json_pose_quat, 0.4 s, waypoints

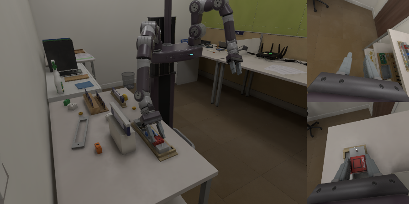R 608 -446 62, 72 1 -70, 2 -100 0, 44. L 436 230 229, 63 -31 -71, -20 -95 24, 35. Base. Camera 1233 -781 606, -80 40 -45, 46 89 -2
{"right": {"position": [0.608, -0.446, 0.062], "rotation": [0.002, -0.921, -0.011, -0.390], "gripper": 0.044}, "left": {"position": [0.436, 0.230, 0.229], "rotation": [0.150, 0.923, -0.049, 0.352], "gripper": 0.035}, "base": [0.000, 0.000, 0.000]}

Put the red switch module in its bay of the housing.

{"right": {"position": [0.607, -0.446, 0.057], "rotation": [0.002, -0.920, -0.011, -0.391], "gripper": 0.034}, "left": {"position": [0.435, 0.230, 0.229], "rotation": [0.150, 0.922, -0.049, 0.352]}}
